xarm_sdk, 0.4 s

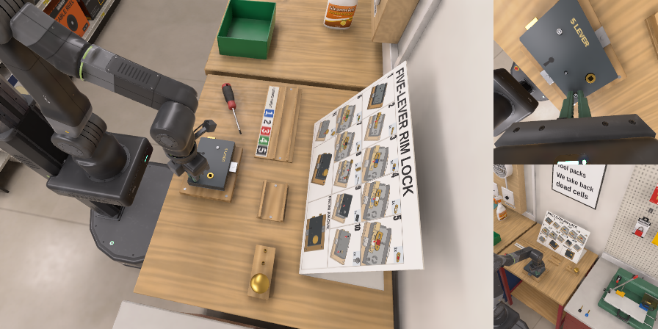R 447 -84 957, 0 -1 -100, 87 -50 0, 7. Base. Camera 681 -397 1672, -12 46 -88, 98 18 -4
arm.set_servo_cartesian([447.3, -84.2, 957.2, 179.8, 0.3, 60.1])
arm.set_gripper_position(57)
base.move(0.0, 0.0, 0.0)

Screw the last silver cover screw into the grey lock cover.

arm.set_servo_cartesian([447.2, -83.1, 956.7, 179.9, 0.3, 61.5])
arm.set_gripper_position(173)
base.move(0.0, 0.1, 0.0)
